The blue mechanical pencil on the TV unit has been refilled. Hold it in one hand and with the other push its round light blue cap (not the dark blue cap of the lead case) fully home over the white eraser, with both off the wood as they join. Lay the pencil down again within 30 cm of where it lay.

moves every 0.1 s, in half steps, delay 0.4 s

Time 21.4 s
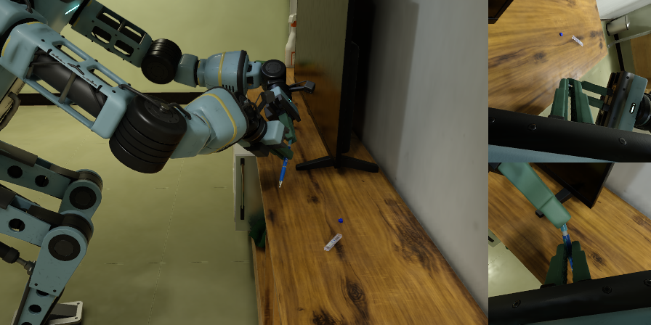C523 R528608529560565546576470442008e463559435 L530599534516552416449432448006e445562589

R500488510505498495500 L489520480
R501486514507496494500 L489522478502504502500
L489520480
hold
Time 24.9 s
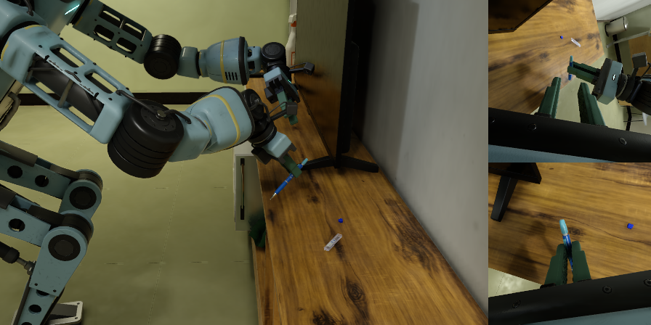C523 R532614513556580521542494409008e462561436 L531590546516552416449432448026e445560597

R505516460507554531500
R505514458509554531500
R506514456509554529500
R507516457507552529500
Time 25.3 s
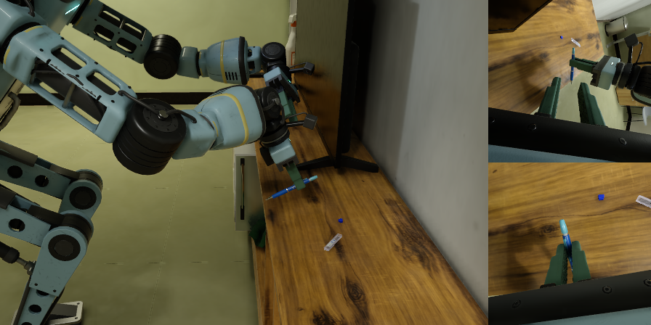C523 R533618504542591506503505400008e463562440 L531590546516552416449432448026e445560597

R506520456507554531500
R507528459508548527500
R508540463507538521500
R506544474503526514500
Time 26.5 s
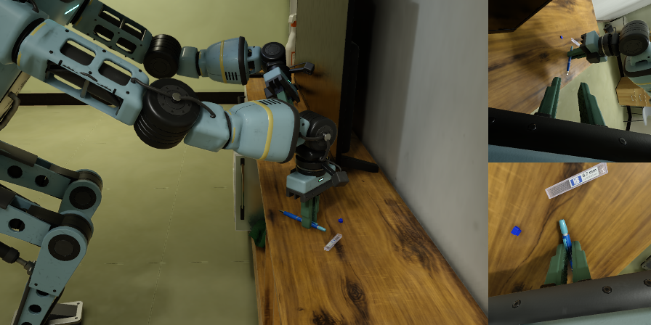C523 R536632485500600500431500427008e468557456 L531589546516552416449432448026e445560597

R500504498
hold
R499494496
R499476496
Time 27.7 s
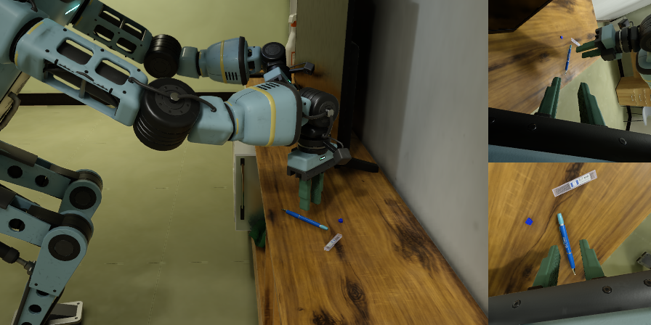C523 R536618485500600500431500427029e468556450 L531590546516552416449432448026e445560597

hold
hold
hold
hold
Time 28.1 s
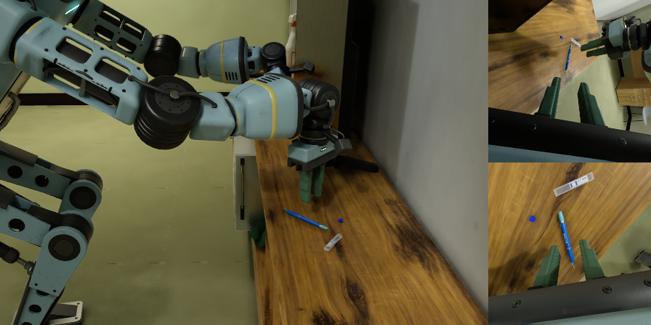C523 R536615485500600500431500428029e469555449 L531590546516552416449432448026e445560597

hold
hold
hold
hold
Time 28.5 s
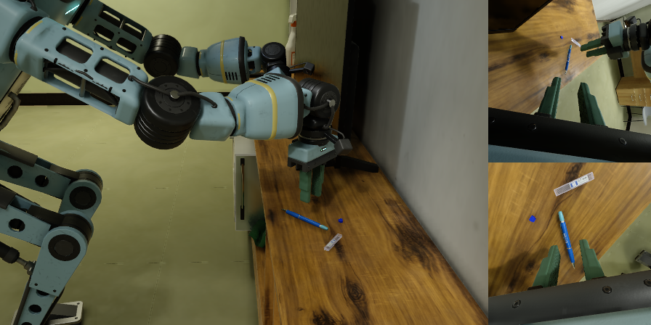C523 R536615485500600500431500427029e469555449 L531590546516552416449432448026e445560597

hold
hold
hold
hold
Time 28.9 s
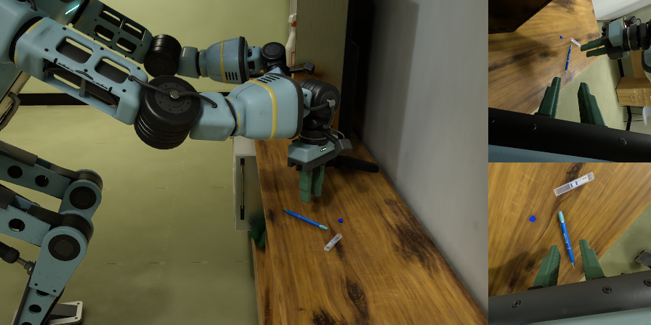C523 R536615485500600500431500427029e469555449 L531590546516552416449432448026e445560597

done
